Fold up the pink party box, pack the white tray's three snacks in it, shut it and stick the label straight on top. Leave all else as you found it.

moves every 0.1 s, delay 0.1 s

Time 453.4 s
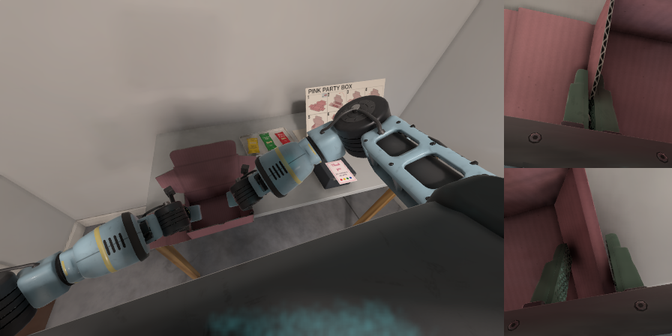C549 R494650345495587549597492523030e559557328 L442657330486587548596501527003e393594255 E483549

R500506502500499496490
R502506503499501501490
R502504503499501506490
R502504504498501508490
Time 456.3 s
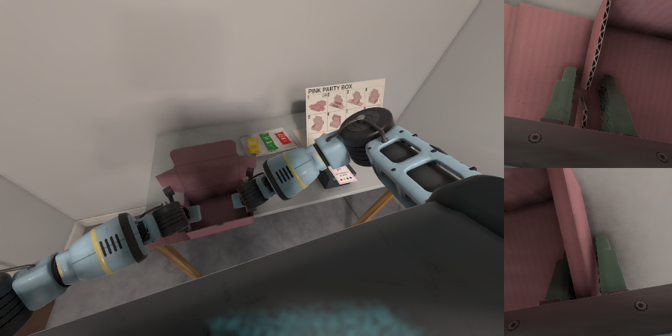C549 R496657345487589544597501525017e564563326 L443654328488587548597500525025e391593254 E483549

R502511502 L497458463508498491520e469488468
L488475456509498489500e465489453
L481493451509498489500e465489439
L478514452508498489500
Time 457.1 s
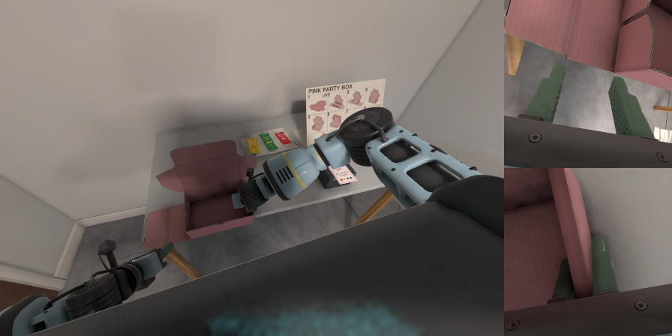C549 R496657345488589545597501525009e565563326 L432647295507573568591467525045e369586214 E483549

L490554502508499490500
L497548521506500492500
L501536536504500495500
L500506529502500496500
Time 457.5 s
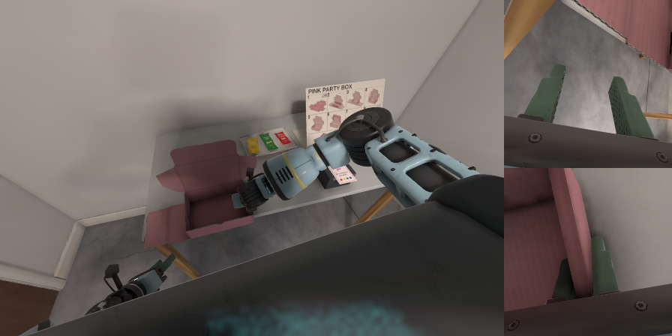C549 R496657346488589545597500525009e564563327 L428670297516563576585452522045e375595208 E483549

L498479511501499494500
L498466501502499490500e485482493
L501465500503500486500e488484489
L508467504504500484500e494491488
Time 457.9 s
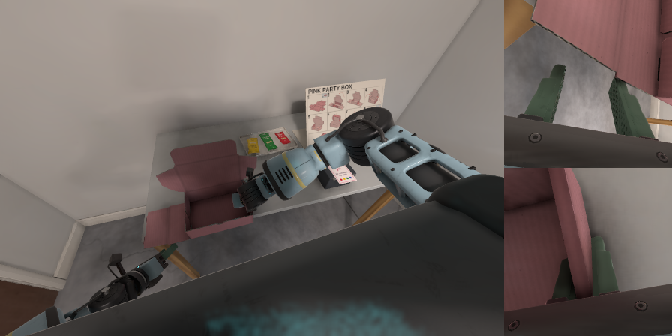C549 R496657346488589545597501525009e564563326 L428665304521558578579443521045e375595209 E483549

L514469506504500484500e499498491
L519474508503501485500e501502497
L520479510501503488500
L516482516499506492500
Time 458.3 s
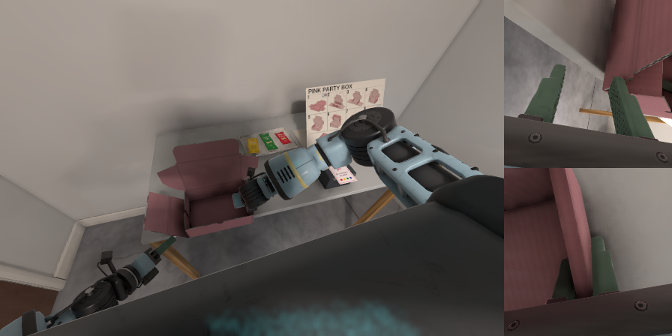C549 R496657345487589544597503524009e565563326 L433653305534549581564426518045e373592206 E483549

L510487519495508495500
L504489521493509498520e488475538
L498490519494509499500
L494492516494508499500
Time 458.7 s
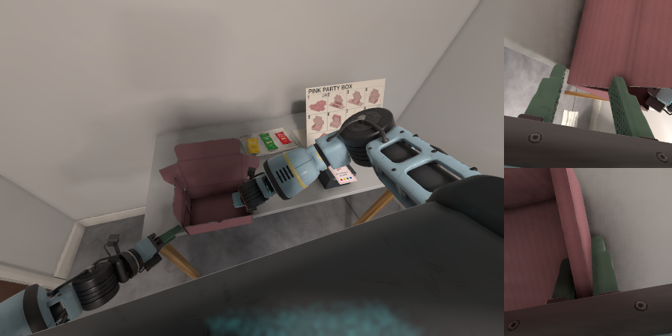C549 R496657346489589544598502521009e565563326 L439646311546549573560421515045e370586218 E483549

L493491516494507499500
L500490519496504499500
R501511499 L513493518
L522498518498500502500e509506521
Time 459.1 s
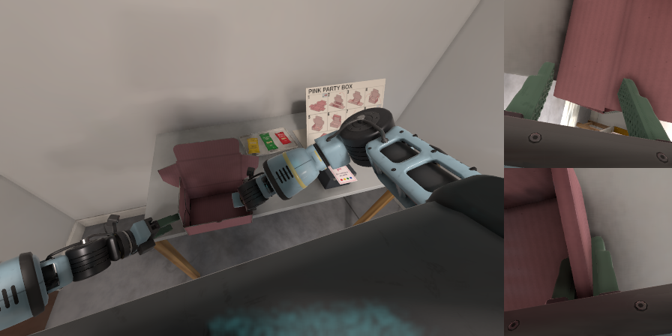C549 R496657346488589545597501523009e565563326 L438641318555553565560421515065e367572231 E483549

L524503520498500505500e513510525
R501511499504497499500 L520508517497500509500e513504528
L511509512496500515500e511494528
L504509508496500519500e510489528
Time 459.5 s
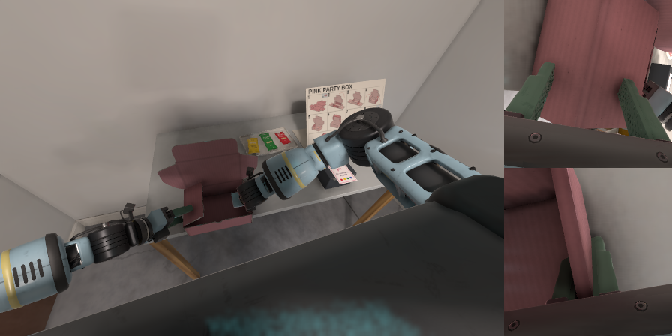C549 R496657346489589545597500523009e564563326 L446642325551558563564425517065e371574241 E483549

L502511508495500520500
L501513508495499519500
L500511507495499519496
L499511505495500520500
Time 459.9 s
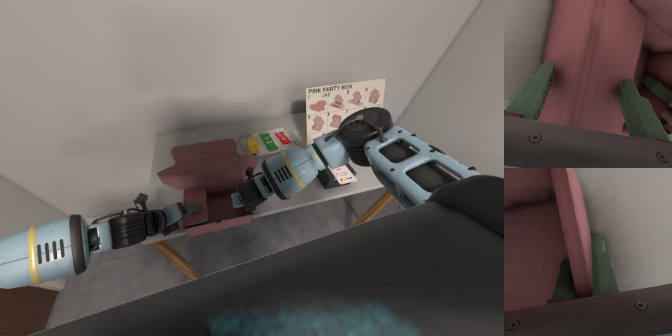C549 R496657346489589545597500523009e564563326 L448645328534574559582446521065e376569253 E483549

L497508506495500520492
L496508506495499519500e521490528
L496509506495499519490
L495510505495500519493
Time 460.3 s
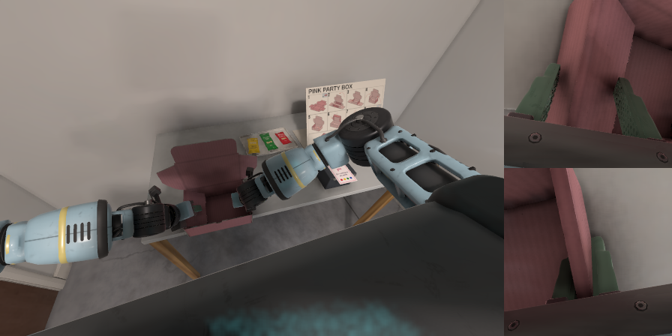C549 R496657346489589545597500523009e564563326 L447648329511584553593473524055e384566264 E483549

L496509506495500518493
L494508504495500518500
L491507502495500519460e525497519
L490505500496499514462e518497513
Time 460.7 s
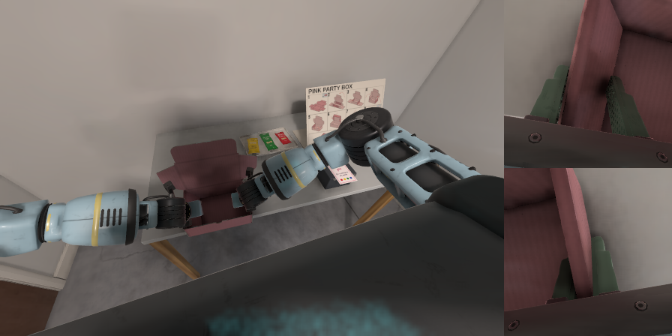C549 R496657346489589545597500523009e564563326 L445652331484588546597504525032e396564275 E483549

L493504499498499507500
L492507499499499503500
L492506499499498500500
L494505499499498498500
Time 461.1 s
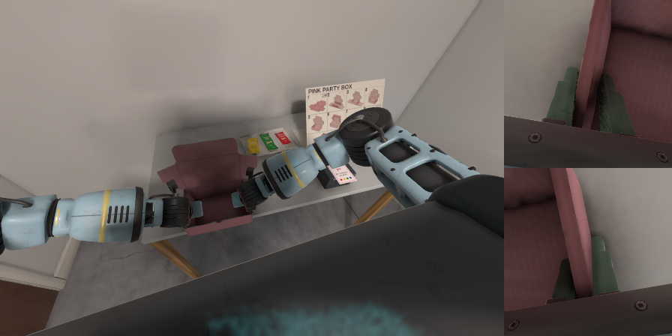C549 R496657346489589544597501523009e564563327 L443652331484587547597505523013e393564274 E483549

L497503500499498497500
L497502500499498498500
hold
hold
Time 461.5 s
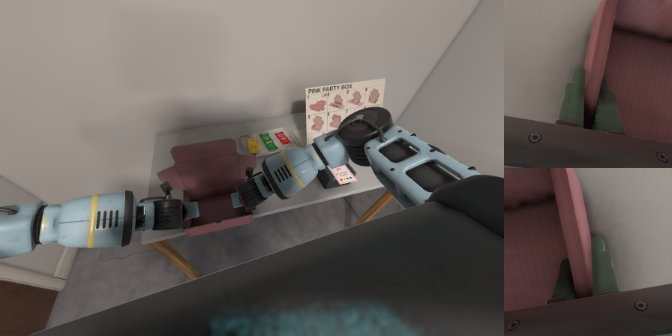C549 R496657346489589544597500524009e564563326 L442652330488587547597500524008e391564272 E483549

L497503501499499499508
L496508501
L495515501
L495522501e504510500
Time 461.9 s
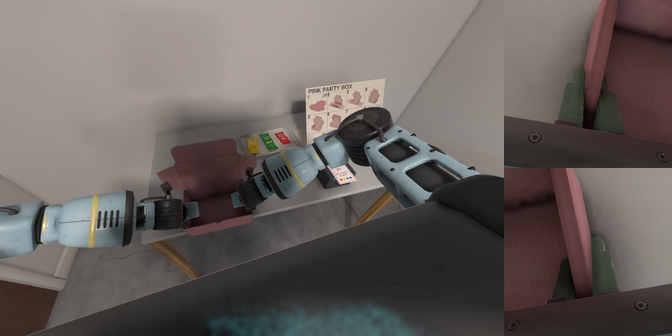C549 R495657346489589544597500524009e563563327 L442653331488587547597500524010e392565272 E483549

L494526500499499500508
L494526500
L494523499
L494521500
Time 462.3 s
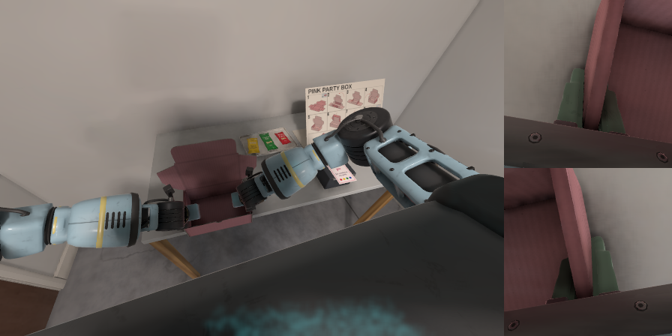C549 R495657347489589544597501524009e563563327 L442657331488588546597500524010e393567273 E483549

hold
hold
hold
R502502500504499501526 L495518502503499501510
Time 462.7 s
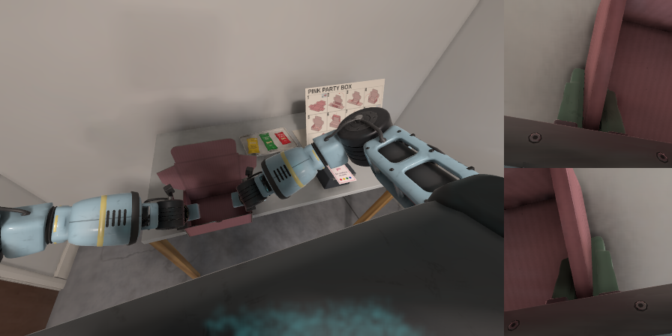C549 R495657347489589544597501524009e563563327 L442658331489589544597500524010e393567273 E483549

R503491499 L497517502503499501508
R503474495e511485503
R502457492e511473504 L497517503504499501482
R502451488e512468503 L496515503
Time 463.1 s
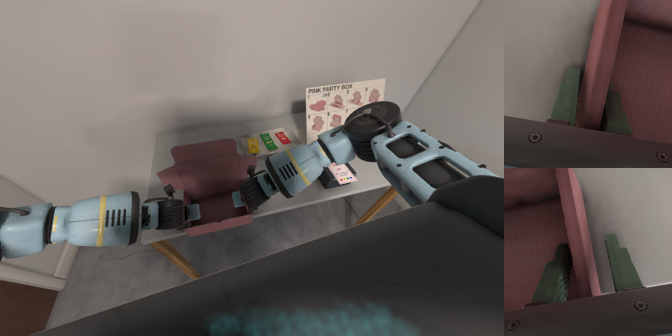C549 R497649344488588546597501524035e566560327 L442657330489589543597500524011e393567273 E483549

R502455487e510471501 L497511502
R502468484496499498500 L497501502
R501482480492499497500 L497491500
R501489477490499497500 L498485490504498500500e491493494
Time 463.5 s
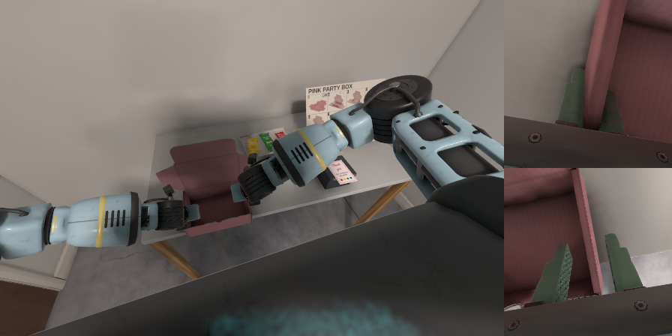C549 R498632336488589543597500525035e571547327 L442657330488589545597501525009e393566272 E483549

R501490476490499497500 L500487476501497499500e489493492
R501490475490498497500 L499495467500497499500e488499489
R501491476490498497500 L499500464500497500500e489504488
R501490477490499497500 L499502465500497500500e490505489
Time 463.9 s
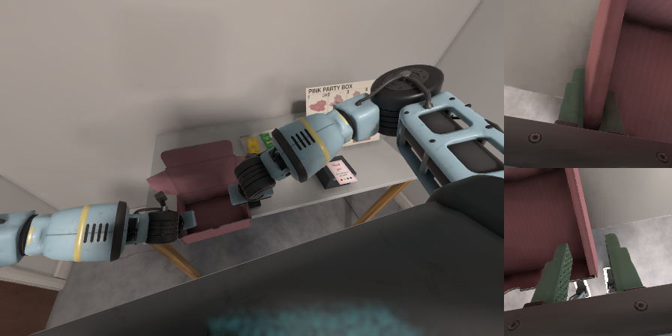C549 R498626325492596528596500528035e571542327 L441652318486587547596500529009e387565268 E483549

R501492478490499497500 L500502470499497499500
R501496485 L500503482
L500502494
R500502500499500500500
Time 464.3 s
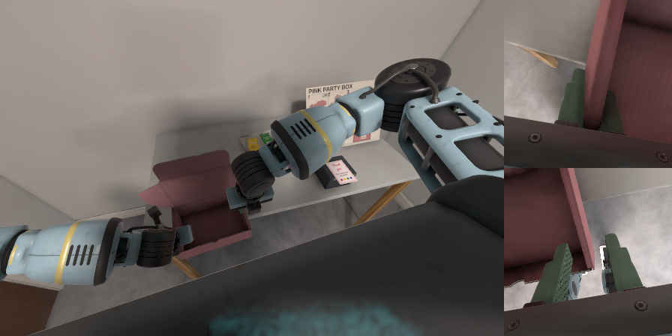C549 R499623319494598520596500529035e571541327 L441652310485588546595500532009e385566265 E483549

R500502501
hold
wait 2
R500501499 L501501499
R501501498 L501501497
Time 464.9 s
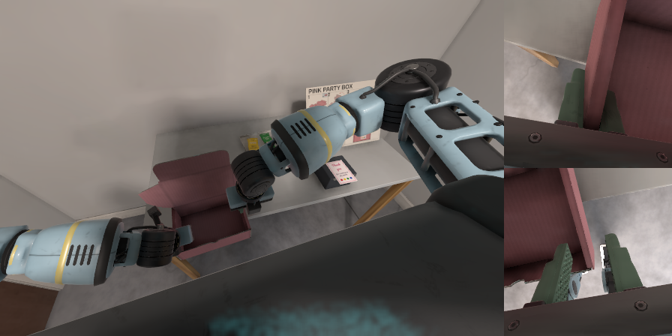C549 R499624319494598520596500529035e571541327 L441652310485588545595500532009e385566265 E483549

hold
hold
L501501500
hold
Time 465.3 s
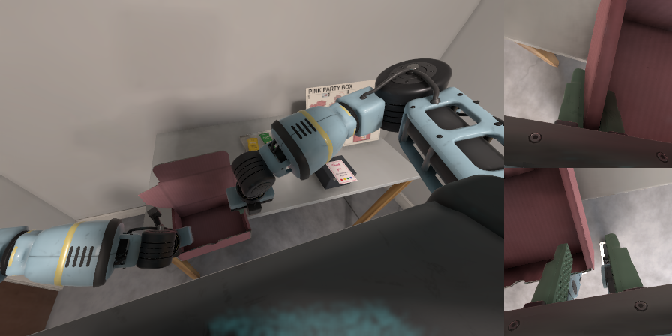C549 R499624318494598520596500529035e571541327 L441652309485588545595500532009e385567265 E483549

B502500500
B512498500
B527496500
B542493500
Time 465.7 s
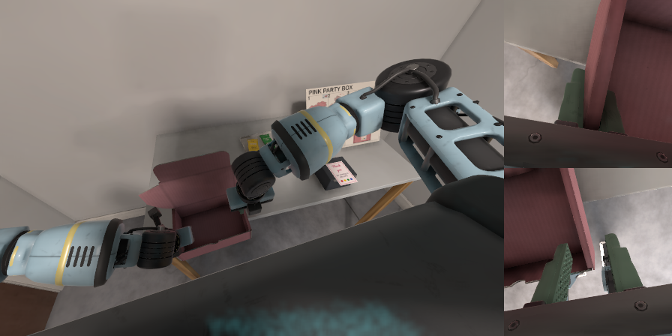C549 R499623319494598520596500529035e571541328 L441652310485587546595500532009e385567265 E483549

B552492500
B556491500
B553492500
R500500498 B544493501
